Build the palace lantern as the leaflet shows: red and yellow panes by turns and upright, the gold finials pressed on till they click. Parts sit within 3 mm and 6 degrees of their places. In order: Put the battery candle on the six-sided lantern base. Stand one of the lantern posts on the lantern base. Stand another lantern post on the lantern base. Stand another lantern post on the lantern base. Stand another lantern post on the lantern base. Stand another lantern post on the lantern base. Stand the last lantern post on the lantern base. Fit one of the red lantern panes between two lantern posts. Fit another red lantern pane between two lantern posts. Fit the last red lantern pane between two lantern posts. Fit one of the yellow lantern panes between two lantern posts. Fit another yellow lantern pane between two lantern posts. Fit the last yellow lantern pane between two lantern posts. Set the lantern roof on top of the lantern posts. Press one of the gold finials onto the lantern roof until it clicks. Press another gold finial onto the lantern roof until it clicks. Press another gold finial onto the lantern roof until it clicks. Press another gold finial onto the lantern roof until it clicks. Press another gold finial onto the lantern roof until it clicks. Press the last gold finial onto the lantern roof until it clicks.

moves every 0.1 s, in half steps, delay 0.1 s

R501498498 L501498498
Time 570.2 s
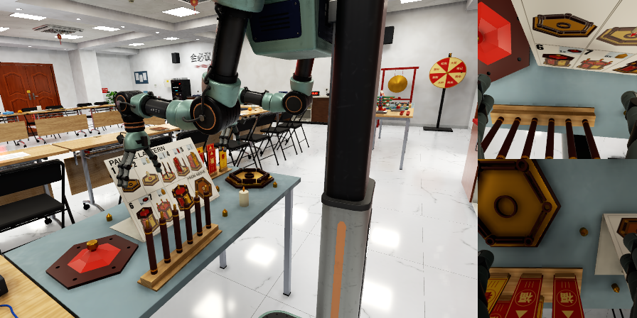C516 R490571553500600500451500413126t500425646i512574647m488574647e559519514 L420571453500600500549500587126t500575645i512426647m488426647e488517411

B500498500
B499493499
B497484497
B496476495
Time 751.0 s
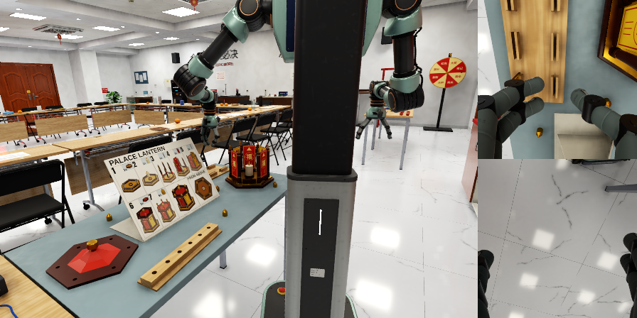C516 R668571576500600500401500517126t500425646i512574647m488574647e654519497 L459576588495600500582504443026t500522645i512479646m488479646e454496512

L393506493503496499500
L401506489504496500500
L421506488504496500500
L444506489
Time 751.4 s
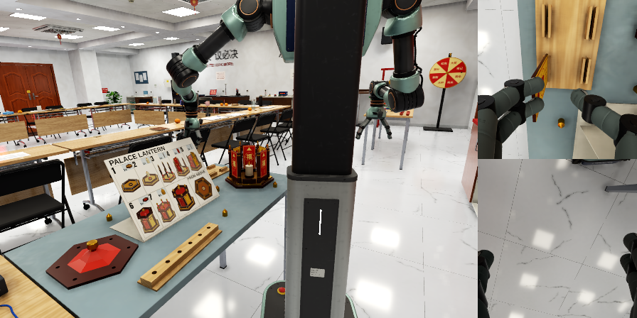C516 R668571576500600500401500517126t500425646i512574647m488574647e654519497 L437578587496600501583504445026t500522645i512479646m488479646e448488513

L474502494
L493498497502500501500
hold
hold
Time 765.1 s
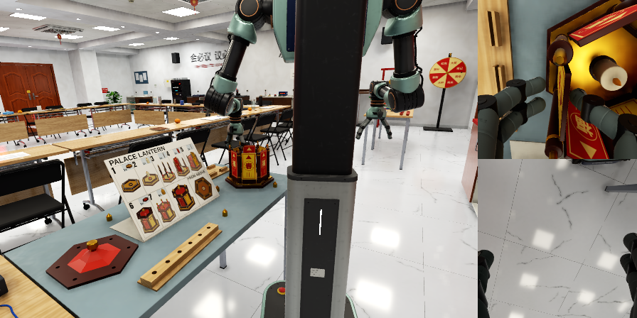C516 R668571576500600500401500517126t500425646i512574647m488574647e654519497 L494586586497600503584504446022t500521646i512481646m488481646e482517507

Lt500495500i500504500m500504500
Lt500495500i500504500m500504500
Lt500495500i500504500m500504500
Lt500495500i500504500m500505500
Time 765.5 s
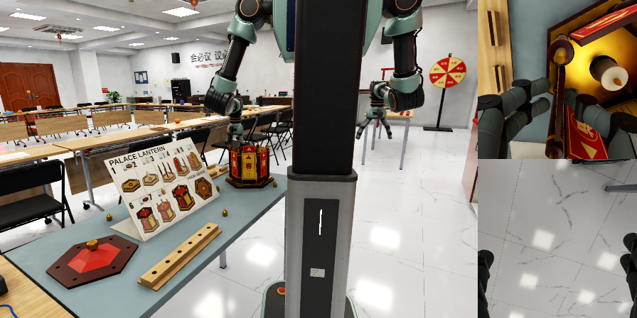C516 R668571576500600500401500517126t500425646i512574647m488574647e654519497 L494587586497600503584504446012t500514646i512485646m488485646e482517507

Lt500495500i500504500m500505500
Lt500495500i500504500m500505500
Lt500499500i500505500m500500499
Lt500497498i500501499m500502499
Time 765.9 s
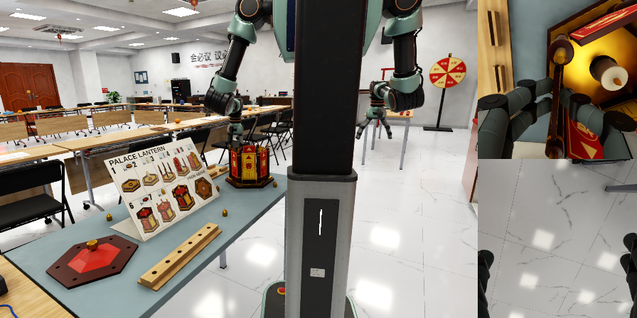C516 R668571576500600500401500517126t500425646i512574647m488574647e654519497 L494587586497600503584504446002t500509646i512490647m488490647e482517507

Lt500494497i500503498m500505498
Lm500505498
Lt500498500i500501500m500501500
L499496497t500502501i500500501m500499500
Lt500503501i500498501m500497500
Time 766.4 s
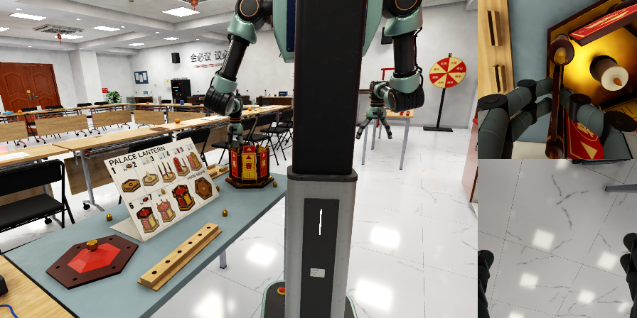C516 R668571576500600500401500517126t500425646i512574647m488574647e654519497 L494587586497600503584504446001t500509646i512490646m488490646e482517507

Lt500504500i500497500m500496500
L500498500t500504500i500497500m500496500
Lt500504499m500499500
Lt500502499i500500499m500501500
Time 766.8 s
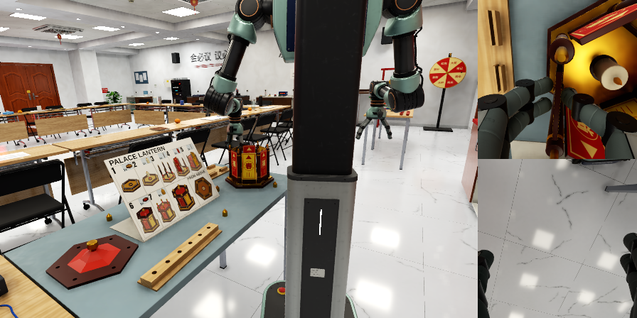C516 R668571576500600500401500517126t500425646i512574647m488574647e654519497 L494586586497600503584504446009t500513647i512487647m488486647e482517507

Lt500500499
L501494498t500503500i500497500m500497500
L501474498t500506500i500494500m500494500
L499452497
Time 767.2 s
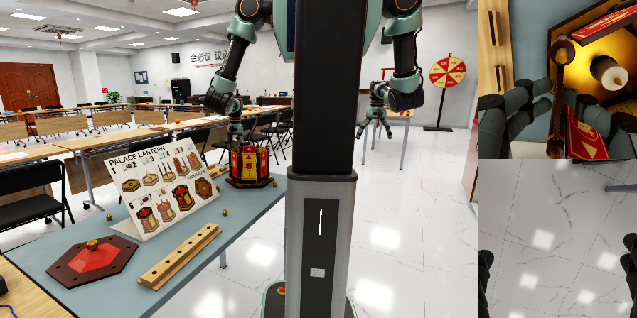C516 R668571576500600500401500517126t500425646i512574647m488574647e654519497 L494586586497600503584504446011t500515646i512487646m488487647e482517507

L498442495
L495442490t500501500
L483448472502500501500
L471456448
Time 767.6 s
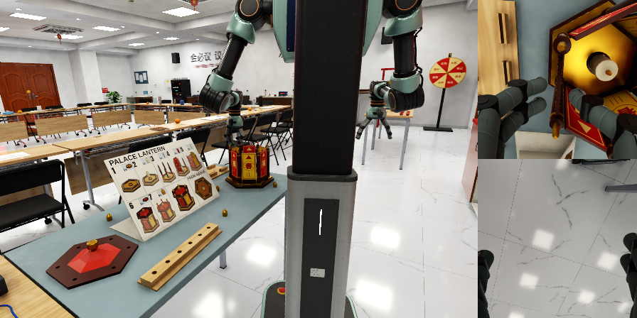C516 R668571576500600500401500517126t500425646i512574647m488574647e654519497 L494577586497600503584504446022t500520646i512482646m488481647e477514507

L464470422502500501500
L465484407500502500500
L475496415498500499500
L485502438496500499500
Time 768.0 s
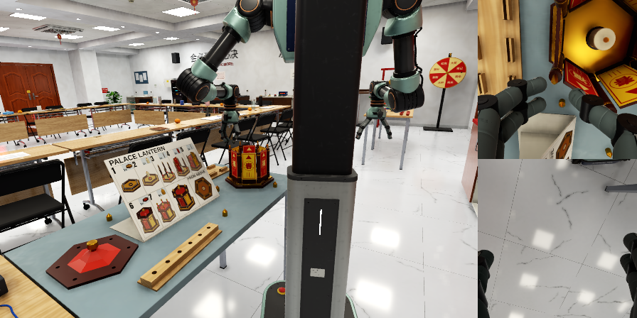C516 R668571576500600500401500517126t500425646i512574647m488574647e654519497 L487569572496600504584506446022t500520646i512481646m488481647e458500497

L495504468
hold
hold
hold
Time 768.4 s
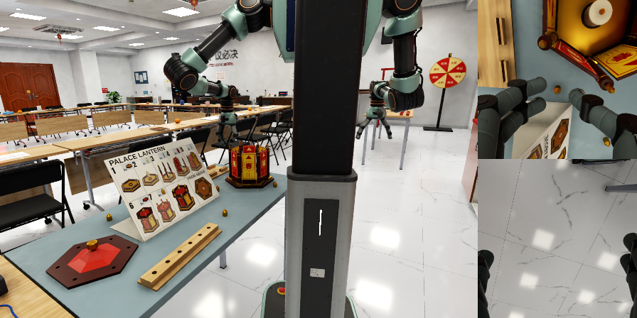C516 R668571576500600500401500517126t500425646i512574647m488574647e654519498 L486570564496600503584505446022t500520646i512481646m488481647e451492494

B499500501
B494502506
B484505517
B472509529
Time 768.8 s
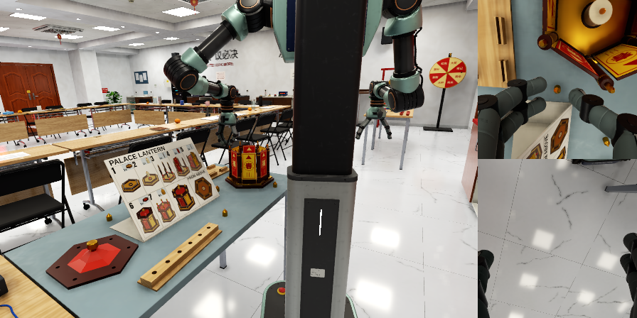C516 R667571576500600500401500517126t500425646i512574647m488574647e654519497 L485570563496600502584504446022t500520646i512481646m488481647e451492493

B460511541
B450514551
B441515560
B437517565
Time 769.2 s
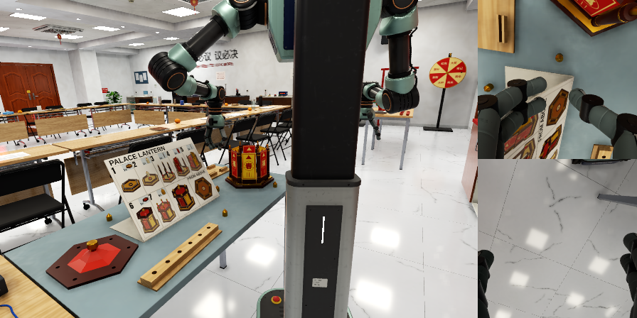C516 R650571572500600500400500506126t500425646i512574647m488574647e645519492 L470570540496600502590504456022t500520646i512481646m488481647e443491466

B435516567
B433517569
B434516568
B440515563
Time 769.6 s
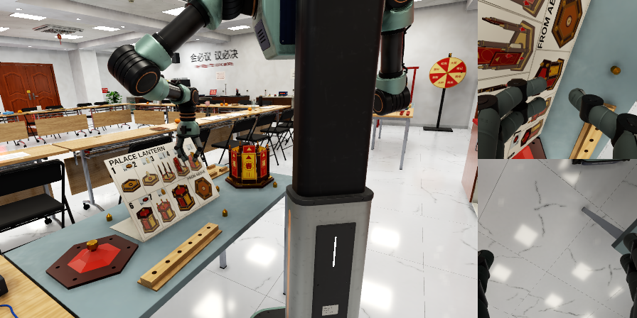C516 R619571559500600500401500487126t500425646i512574647m488574647e630519480 L449570493496600501596504474022t500520646i512481646m488481647e437492417

B445514558
B454512548
B464510538
B475507527
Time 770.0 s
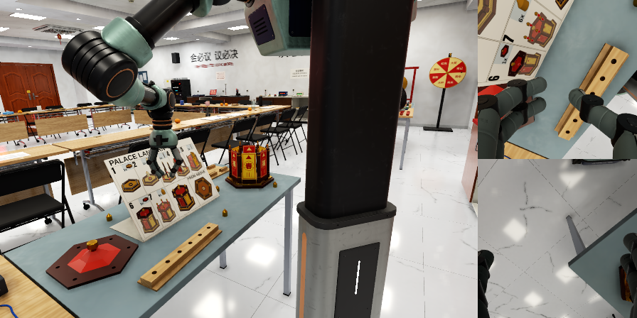C516 R596570544500600500404500471126t500425646i512574647m488574647e619519469 L439570450496600501599504490022t500520646i512481646m488481647e440492374

B487504514
hold
hold
hold
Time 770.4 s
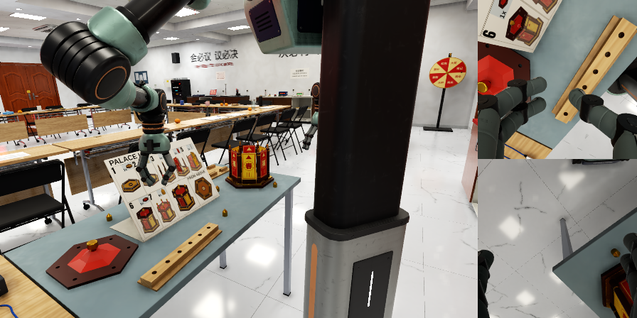C516 R590570539500600500406500466126t500425646i512574647m488574647e617519465 L438570437496600501600504495022t500520646i512481646m488481647e443492361

hold
hold
hold
hold
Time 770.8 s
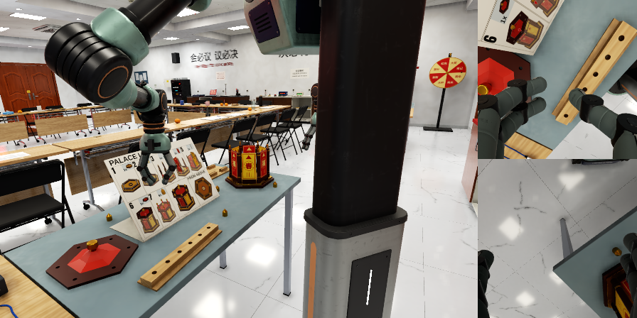C516 R590571540500600500406500466126t500425646i512574647m488574647e617519465 L438570439496600500600504495022t500520646i512481646m488481647e443492361

hold
hold
L481514495498500499500t500505500i500495500m500495500
L456532487498502499500t500513500i500487500m500487500
